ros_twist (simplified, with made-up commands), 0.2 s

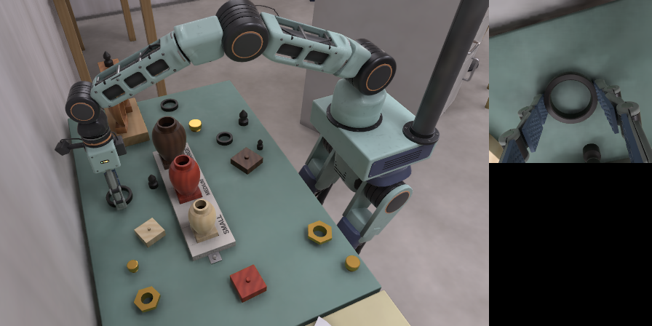R 679 -73 927, 0 1 -100, 1 -100 -1, 62. Base. Camera 633 652 1673, -28 -65 -70, -92 40 0

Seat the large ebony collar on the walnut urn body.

twist: {linear: {x: 0.000, y: 0.000, z: 0.115}, angular: {x: 0.00, y: 0.00, z: 0.00}}
gripper: {position: 0.054}
cmd_vel: {linear: {x: 0.000, y: 0.000}, angular: {z: 0.00}}
